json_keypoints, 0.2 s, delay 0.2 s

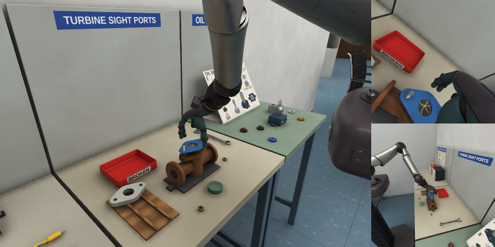R 540 -6 145, 0 0 -100, 100 -7 0, 83, tips 15 -3 124, 23 96 125, 6 96 126, -10 41 66, -22 39 59. Base. Camera 121 543 505, 58 -71 -40, -78 -63 -1
{"arm": {"points": [540.4, -5.8, 265.0, 488.6, -1.9, 145.1, 591.8, -9.7, 145.0], "thumb": [15.3, -2.6, 124.3], "index": [23.2, 95.8, 125.5], "middle": [5.9, 96.0, 125.6], "ring": [-9.6, 40.6, 65.7], "little": [-21.6, 39.3, 59.4]}, "base": [0.0, 0.0, 0.000]}

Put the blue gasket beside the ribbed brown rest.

{"arm": {"points": [540.4, -4.9, 245.5, 493.5, -1.6, 125.6, 586.9, -8.6, 125.5], "thumb": [15.3, 3.4, 124.3], "index": [24.2, 90.8, 125.5], "middle": [5.8, 92.0, 125.6], "ring": [-9.6, 40.6, 65.4], "little": [-21.5, 39.5, 59.1]}, "base": [0.1, 0.0, 0.000]}
